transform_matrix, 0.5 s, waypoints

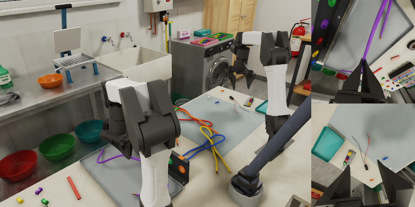R 352 -465 1017, 2 1 -100, 50 86 2, 75. L 291 250 1012, 9 11 -99, -50 86 5, 6. Camera -242 506 1532, 71 -51 -49, -60 -80 -5
right matrix: -0.864 0.503 0.023 0.352 0.503 0.864 0.006 -0.465 -0.017 0.017 -1.000 1.017; gripper: 0.075
left matrix: -0.860 -0.503 0.086 0.291 -0.494 0.863 0.108 0.250 -0.129 0.050 -0.990 1.012; gripper: 0.006

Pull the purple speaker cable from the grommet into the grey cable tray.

right matrix: -0.864 0.503 0.019 0.352 0.504 0.864 0.008 -0.465 -0.012 0.016 -1.000 1.017
left matrix: -0.683 -0.730 -0.007 0.317 -0.726 0.678 0.119 0.260 -0.082 0.086 -0.993 0.968; gripper: 0.000
